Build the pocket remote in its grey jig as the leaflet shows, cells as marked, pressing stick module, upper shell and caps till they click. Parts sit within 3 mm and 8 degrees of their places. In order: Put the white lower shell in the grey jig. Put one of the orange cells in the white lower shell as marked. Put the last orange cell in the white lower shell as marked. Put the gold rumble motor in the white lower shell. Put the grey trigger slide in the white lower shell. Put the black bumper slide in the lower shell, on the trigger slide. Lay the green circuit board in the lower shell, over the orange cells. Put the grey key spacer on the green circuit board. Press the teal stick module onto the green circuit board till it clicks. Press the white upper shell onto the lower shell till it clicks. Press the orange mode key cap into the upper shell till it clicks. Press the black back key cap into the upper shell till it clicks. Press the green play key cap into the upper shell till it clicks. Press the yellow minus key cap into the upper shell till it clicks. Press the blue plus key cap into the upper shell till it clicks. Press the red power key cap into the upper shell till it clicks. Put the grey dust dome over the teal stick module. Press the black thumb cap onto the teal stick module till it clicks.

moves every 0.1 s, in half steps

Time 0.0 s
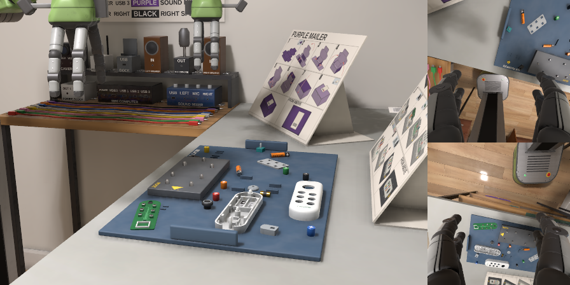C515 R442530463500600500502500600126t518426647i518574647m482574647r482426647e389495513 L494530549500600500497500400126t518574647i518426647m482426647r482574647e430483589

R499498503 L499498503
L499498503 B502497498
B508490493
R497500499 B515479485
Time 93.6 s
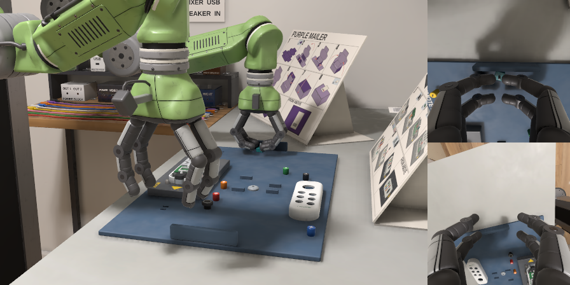C515 R482557408500600500412500548067t518458647i518541647m482542646r482459647e419514448 L523579535500600500596500472006t518511631i518488630m482488630r482512630e448526551

Lt500496500i500504500m500505500r500496500
Lt500497500i500504500m500505500r500496500
Lt500497500i500504500m500505500r500496500
Lt500502500i500499500m500504500r500495500
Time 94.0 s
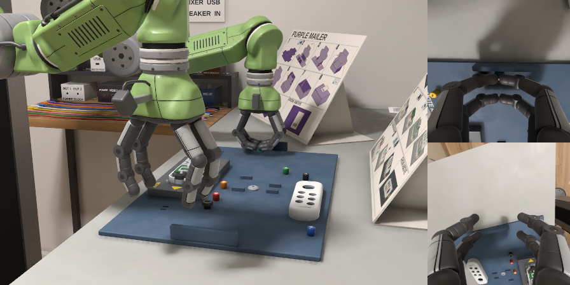C515 R482557408500600500412500548067t518458647i518541647m482542646r482459647e419514448 L523579535500600500596500472001t518508631i518491631m482493630r482508630e448526551

Lt500500499i500501499m500501500r500499500
Lt500497498i500505498m500503498r500497498
Lt500494496i500509495m500507495r500493495
Lt500493496i500511494m500509494r500491494
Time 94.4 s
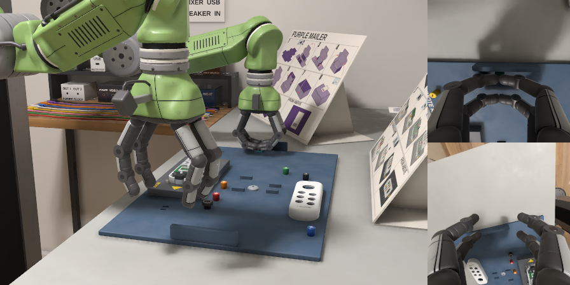C515 R482557408500600500412500548067t518458647i518541647m482542646r482459647e419514448 L523579535500600500596500472000t518508630i518492630m482494630r482507630e448526551

hold
L498494501m500509495
L498486501
L498470501
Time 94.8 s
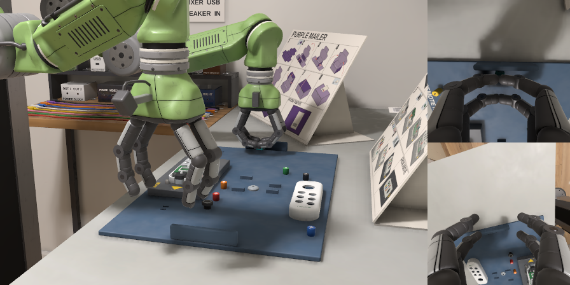C515 R482557408500600500412500548067t518458647i518541647m482542646r482459647e419514448 L523578535500600500596500472000t518507630i518492630m482495630r482506629e448526551

L496456495
L476456467500496500500
L456462434500492500500
L443472416501490502500
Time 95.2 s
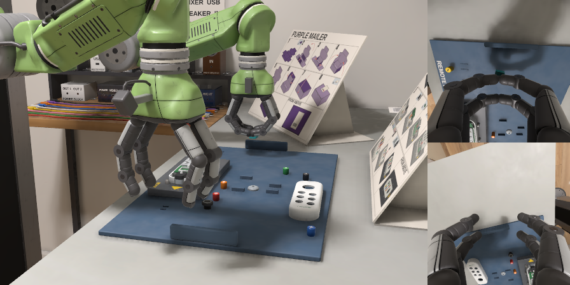C515 R482557408500600500412500548067t518458647i518541647m482542646r482459647e419514448 L517569525501600500597499475000t518507630i518492630m482495630r482506629e446523550

L441480411499488503500
L440486409498486501500
L438490410498486501500
L438492410498488501500
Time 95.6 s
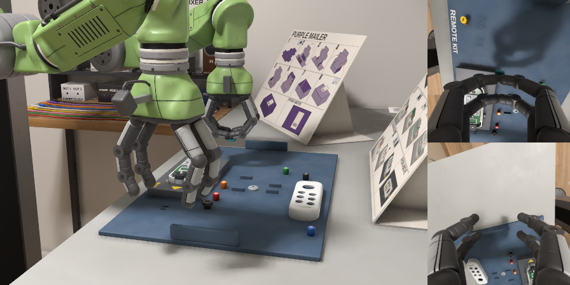C515 R482557408500600500412500548067t518458647i518541647m482542646r482459647e419514448 L504566506501600500599499485000t518507630i518492630m482495630r482506629e441523546

L440494409499488503500
L439494407498488501500
L440498409498488501500
L442502414498488501500
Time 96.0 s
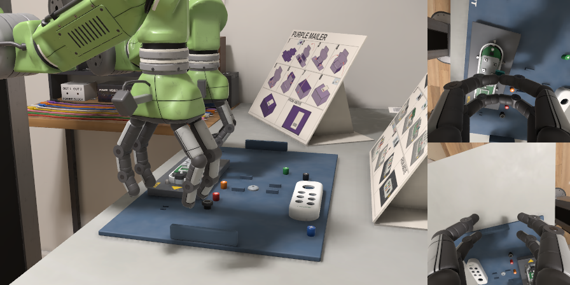C515 R482557408500600500412500548067t518458647i518541647m482542646r482459647e419514448 L491565486501600501600499494000t518507630i518492630m482495630r482506629e441524541

L448508423498490501500
L460510443498492501500
L474512463498494501500
L487510482
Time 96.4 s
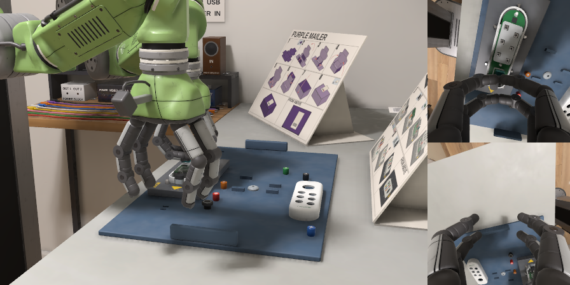C515 R482557408500600500412500548067t518458647i518541647m482542646r482459647e419514448 L484568474501600501600499499000t518507630i518492630m482495630r482506629e441526535

L494506496
L498502501
hold
hold
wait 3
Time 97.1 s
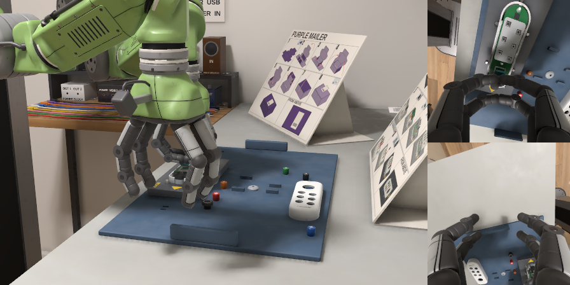C515 R482557408500600500412500548067t518458647i518541647m482542646r482459647e419514448 L484568474500600500600500499000t518507630i518492630m482495630r482506629e441527535

hold
L496504502500506500500
L496508502500512500500
L496510502
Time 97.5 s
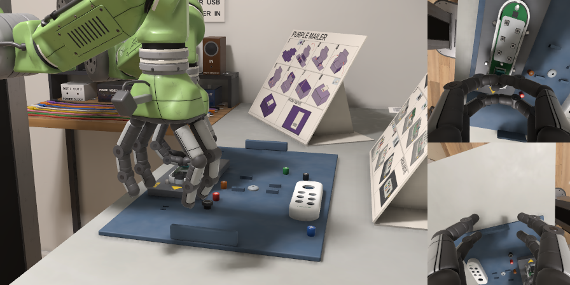C515 R482557408500600500412500548067t518458647i518541647m482542646r482459647e419514448 L484570474500600500600500494000t518507630i518492630m482495630r482506629e441527535

L498510501
L499514503
L499520503
L497522504
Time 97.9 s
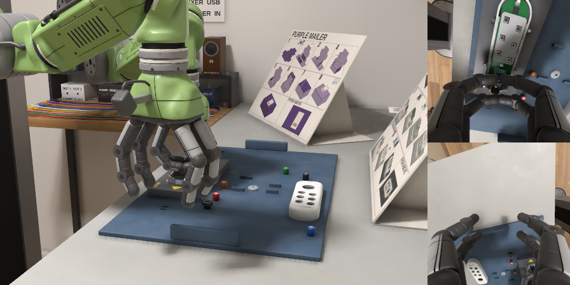C515 R482557408500600500412500548067t518458647i518541647m482542646r482459647e419514448 L484572474501600500600499494000t518507629i518492629m482495630r482506629e441528535

L497522504
hold
L497516504
L497504504
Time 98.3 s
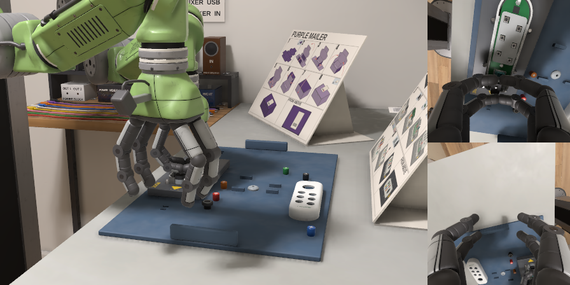C515 R482557408500600500412500548067t518458647i518541647m482542646r482459647e419514448 L484573474501600500600499494000t518507628i518492628m482495630r482506629e441528535

L497492504
L497488504
L497486504
L497488504
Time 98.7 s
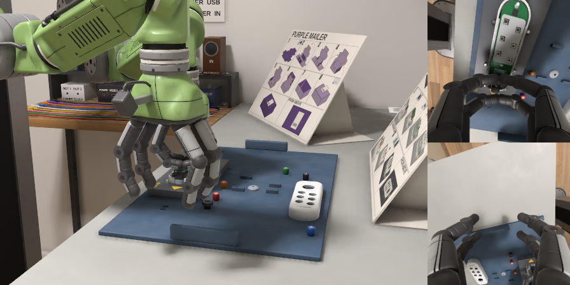C515 R482557408500600500412500548067t518458647i518541647m482542646r482459647e419514448 L484570474500600500600500494000t518507630i518492630m482495630r482506629e440528535

hold
hold
L500500500
R501498502500502500500t500503500i500497500m500497500r500503500 Lt500495497i500508496m500507496r500493496
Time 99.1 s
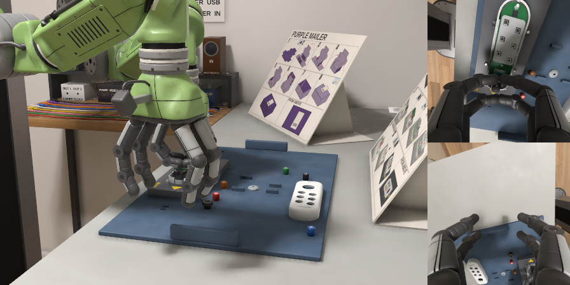C515 R482557408500600500413500548067t518458647i518541647m482541646r482459647e419514448 L484570474500600500600500494000t518507630i518492630m482495630r482506629e440528535

R507498510500512500500i500496500m500496500r500504500 L499504503t500498499i500503499m500502499r500498499
R516498519499526498500t500510499i500485498m500485499r500515498 L499508503t500501500i500499500m500499500r500501500
R530498530499548498500t500501500i500499500m500499500r500501500 L499508503t500502500
R541498540500566500500t500510498i500487498m500487498r500513498 L498502501t500502500i500498500m500498500r500502500
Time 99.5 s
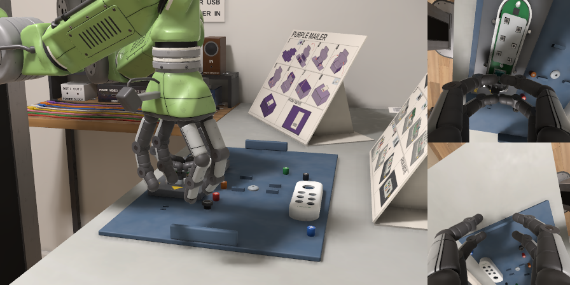C515 R487556412500600500429500570053t518464646i518533646m482534646r482467646e421515448 L484572474500600500600500494002t518509630i518491630m482493630r482508630e440528535

R551500547500580500500t500498500i500505500m500504500r500495500 L498496501t500502500i500498500m500498500r500502500
R558504553500588500500i500505500r500495500e539508504 L499490503t500505500i500495500m500493500r500505500
R558508554502592499500m500507501e540506506 L499486503t500504500r500505500
R558510554501594497500e541510507 L500480504e500488500
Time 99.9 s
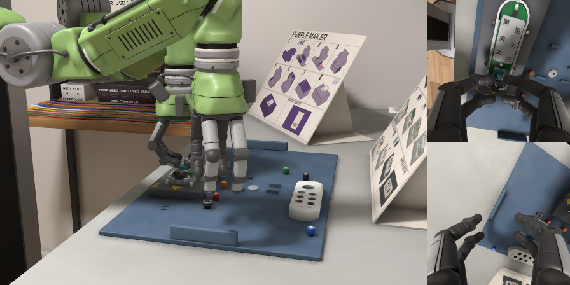C515 R500558423500600500486500599057t518464646i518536646m482536646r482464646e430517449 L484570474500600500600500494011t518514630i518487630m482487630r482513630e441528535

R559512556499594498500e544512508 L507476519e500484509
R558510554499592498500e546512509 L516470539e500482518
R558514554501592497500 L529474568500498500500r500501500e495482531
R558514554501594497500e527512505 L541474589500496500500r500501500e494484538
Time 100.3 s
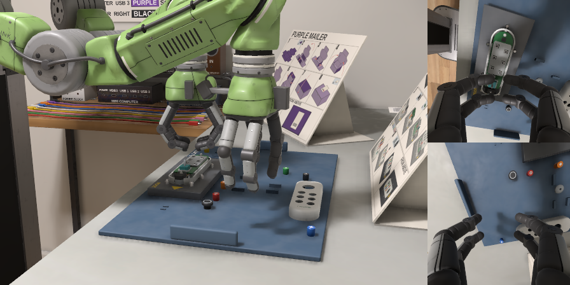C515 R513562435500600500553500585058t518463646i518537646m482536647r482463646e440520451 L489564485501600500600499495012t518514630i518486630m482486630r482514630e440524539

R558516554501594497500 L546478600e494480538
R558516554501592497500e528502507 L548480603502496499500r500500501e492474535
R558520554501592497500 L548482603503496501500
R558520553500592500500 L548482603503496501500
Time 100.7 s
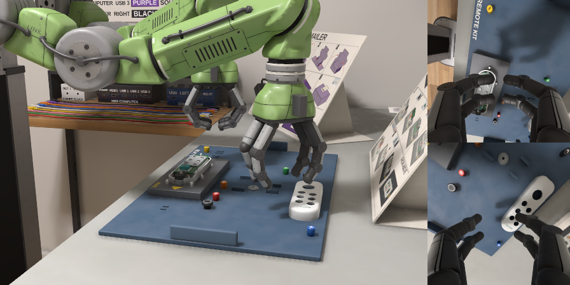C515 R526566447499600500595501531058t518463646i518537646m482536647r482463646e450519455 L499559506500600499600500498012t518514630i518486630m482486630r482514631e438519547

R553522548501586497500 L548486603502496499500
R546520542500576496500 L550486602502496499500m500499501
R535518532501556497500 L548486603502496499500
R524514522501538497500 L548488603502496499500
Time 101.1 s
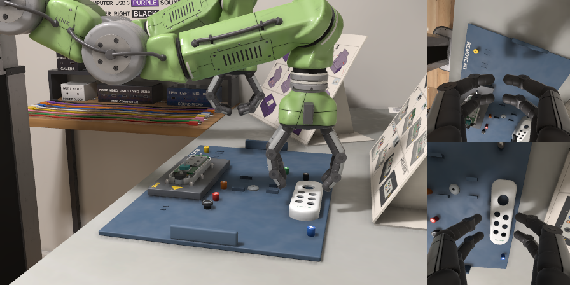C515 R535570455499600500598501482058t518463646i518537646m482536647r482463646e459517458 L510557529500600499600500501012t518514630i518486630m482486631r482514631e439516551

R511510510501522497500 L548490603
R502506504 L548490603502496499500
R500502500499502498500 L545494596
L540496585502496499500
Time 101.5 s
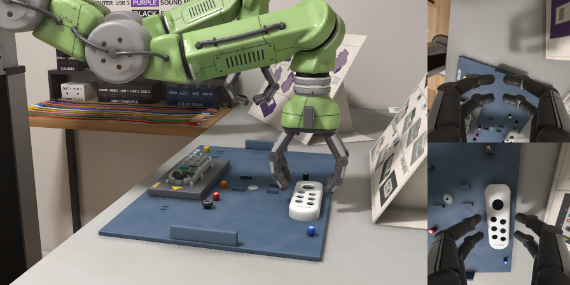C515 R537572456500600500597500475058t518463646i518537646m482536647r482463646e460517459 L519555547499600499600501503012t518514630i518486630m482485631r482514631e445514554

R497498499 L530500563
L519502542
L508504523
L502502510
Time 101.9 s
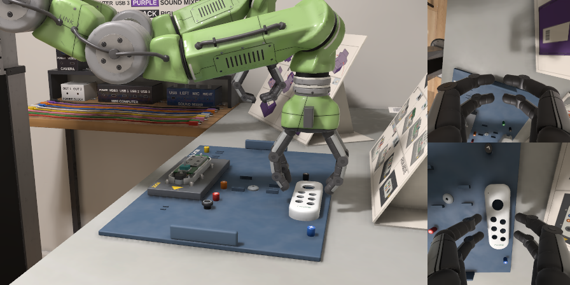C515 R537572456500600499597500475058t518463646i518537646m482536647r482463646e460517459 L524556558499600499600501504012t518514630i518486630m482485631r482514631e449513556

hold
hold
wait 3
L496500497
hold
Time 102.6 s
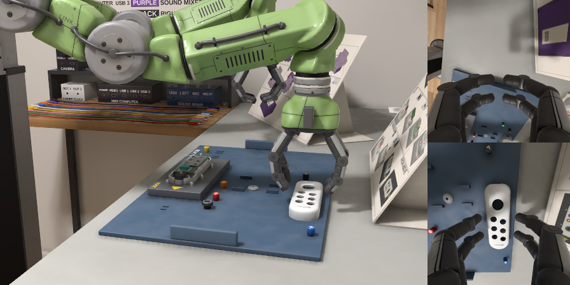C515 R537572456500600499597500475058t518463646i518537646m482536647r482463646e460517459 L524556558500600500600500504012t518514630i518486630m482485631r482514631e449513556

hold
hold
R497504499
R499512498502500499500
R500522500
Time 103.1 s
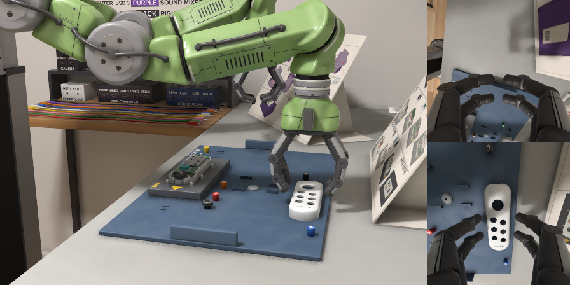C515 R537572456500600500597500475058t518463646i518537646m482536647r482463646e460517459 L524556558500600500600500504012t518514630i518486630m482485631r482514631e449513556

R497528499
R497520499
R497510499
hold
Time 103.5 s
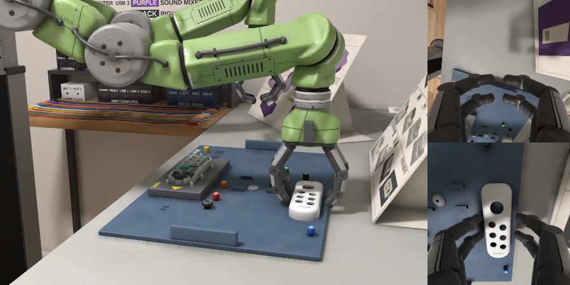C515 R537577456500600500597500475058t518463646i518537646m482536647r482463646e459518459 L524556558500600500600500504012t518514630i518486630m482485631r482514631e449513556

hold
hold
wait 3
R496498497
hold
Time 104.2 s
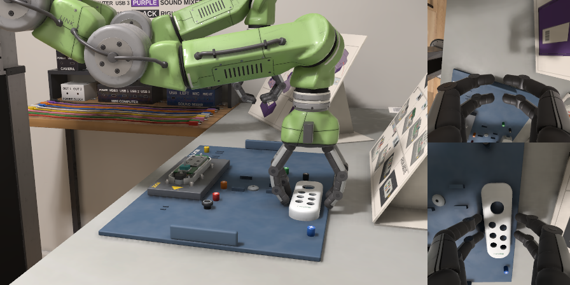C515 R537577456500600500597500475058t518463646i518537646m482536647r482463646e459518459 L524556558500600500600500504012t518514630i518486630m482485631r482514631e449513556

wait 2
R498500501t500505500i500495500m500495500r500505500
R498502501t500510500i500490500r500510500
Rt500505500i500494500m500495500r500505500
Rt500505500i500496500m500495500r500504500
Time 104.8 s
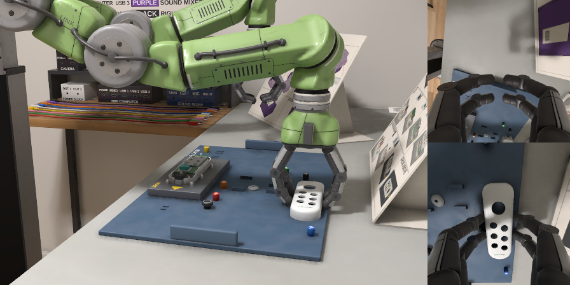C515 R537578456500600500597500475046t518470647i518531646m482533647r482469646e459518459 L524556558500600500600500504012t518514630i518486630m482485631r482514631e449513556

Rt500499500i500501500m500495500r500499500
Rt500503499i500495499m500495499r500505499
Rt500510498i500485497m500486497r500515497
Rt500517495i500476493m500478493r500524493
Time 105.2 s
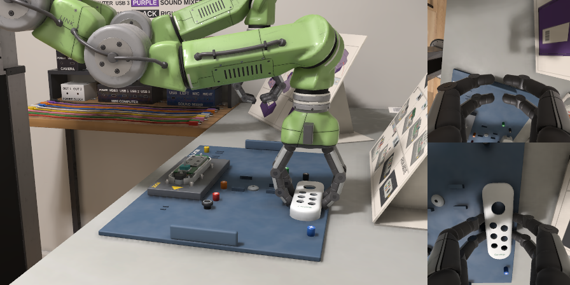C515 R537578456500600500597500475043t518471646i518530646m482530646r482471646e459518459 L524556558500600500600500504012t518514630i518486630m482485631r482514631e449513556

Rt500518495i500475492m500476492r500526492
Rm500476492
R498492501
R496486502500498500500
R491478504500488500500
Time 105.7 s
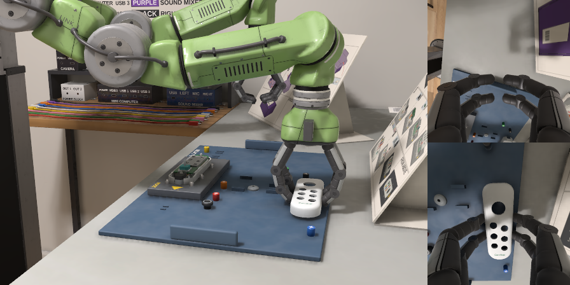C515 R537576456500600500597500477042t518471646i518530646m482530646r482471646e459518459 L524557558500600500600500504012t518514630i518486630m482485631r482514631e449513556

R482470508500476500500
R468468517500450500500
R455470526500422500500
R446472532498406501500
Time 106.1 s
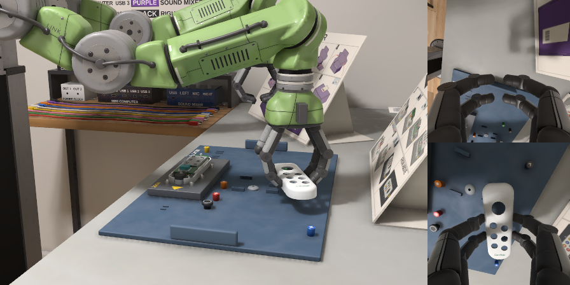C515 R529570460501600500598499520042t518471646i518530646m482530646r482471646e454521460 L524557558500600500600500504012t518514630i518486630m482485631r482514631e449513556

R443472533499402503500
R442474536499400503500
R442478536499398503500
R442480536499398503500
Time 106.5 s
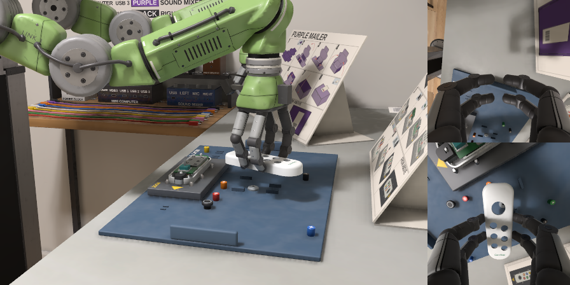C515 R519565467501600500565499576042t518471646i518530646m482530646r482471646e444523463 L524557558500600500600500504012t518514630i518486630m482485631r482514631e449513556

R441480534499398503500
R441480534501398502500
R442482536501398502500
R442486536499398503500
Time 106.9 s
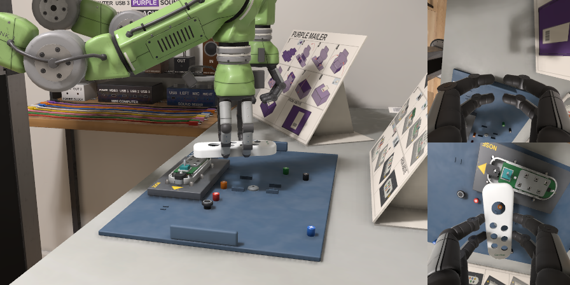C515 R505560476501600500486500599042t518471646i518530646m482530646r482471646e433521465 L524556558500600500600500504012t518514630i518486630m482485631r482514631e450513556

R441490534498398501500
R441496534498398501500
R444502535499402503500
R448506531501412502500
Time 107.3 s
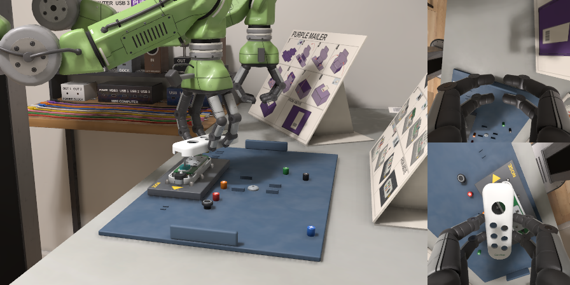C515 R494560483501600500428501569042t518471646i518530646m482530646r482471646e422519466 L524556558500600500600500504012t518514630i518486630m482485631r482514631e450513556

R456508525501424502500
R467508520501442502500e472486497 Le500502500
R477508513500462500500
R485508507500480500500
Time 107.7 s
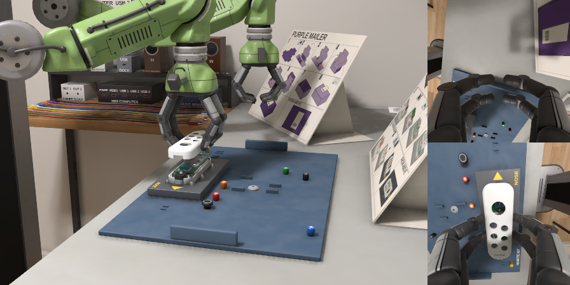C515 R487562487501600500404501529042t518471646i518530646m482530646r482471646e415517466 L524556558500600500600500504012t518514630i518486630m482485631r482514631e450513556

R493506503501490502500
hold
hold
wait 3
R497500499
